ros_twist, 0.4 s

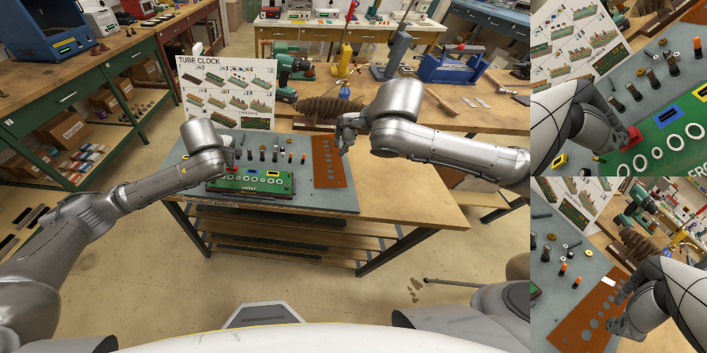R 564 -271 161, 0 1 -100, 100 -1 0, 13, tips 15 30 135, 16 71 135, 7 47 81, -11 43 72. L 600 81 76, 2 -1 -100, -98 18 -2, 0, tips 17 -42 135, 18 -53 135, 7 -47 75, -11 -44 66. Base. Head -4 50. Camera 129 -7 555, 64 -4 -76, -7 -100 0

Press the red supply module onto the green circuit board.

right_twist: {linear: {x: 0.000, y: 0.000, z: 0.000}, angular: {x: 0.00, y: 0.00, z: 0.00}}
right_gripper: {position: 0.013}
right_thumb: {thumb_x: 0.000, thumb_y: 0.000, thumb_z: 0.000}
right_index: {index_x: 0.000, index_y: 0.000, index_z: 0.000}
right_middle: {middle_x: 0.000, middle_y: 0.000, middle_z: 0.000}
right_ring: {ring_x: 0.000, ring_y: 0.000, ring_z: 0.000}
left_twist: {linear: {x: 0.001, y: 0.000, z: -0.016}, angular: {x: 0.01, y: 0.01, z: 0.00}}
left_gripper: {position: 0.000}
left_thumb: {thumb_x: 0.003, thumb_y: -0.047, thumb_z: -0.028}
left_index: {index_x: 0.012, index_y: 0.048, index_z: -0.033}
left_middle: {middle_x: 0.000, middle_y: 0.000, middle_z: -0.012}
left_ring: {ring_x: 0.000, ring_y: -0.003, ring_z: -0.011}
cmd_vel: {linear: {x: 0.000, y: 0.000}, angular: {z: 0.000}}
head: {pan: 0.00, tilt: 0.00}
